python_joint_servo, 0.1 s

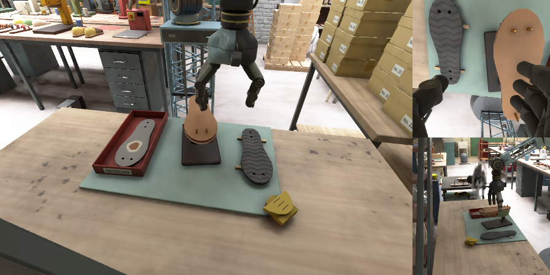R joints -42 50 -41 80 -146 -64 -96, 798 231 200, -3 -1 -100, 2 -100 1, 101, tips 0 -63 176, 30 61 178, 0 61 178, -30 61 178. Torso joints 575. Camera 1298 213 458, -78 -6 -62, -9 100 1
arm.servo_j([-0.726, 0.875, -0.713, 1.403, -2.550, -1.114, -1.674])
arm.gripper.move(0.101)
arm.move_thumb(0.000, -0.063, 0.176)
arm.move_index(0.030, 0.061, 0.178)
arm.move_middle(0.000, 0.061, 0.178)
arm.move_ring(-0.030, 0.061, 0.178)
torso.move(0.575)

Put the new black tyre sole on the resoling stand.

arm.servo_j([-0.756, 0.929, -0.700, 1.310, -2.537, -1.135, -1.599])
arm.gripper.move(0.102)
arm.move_thumb(0.000, -0.064, 0.176)
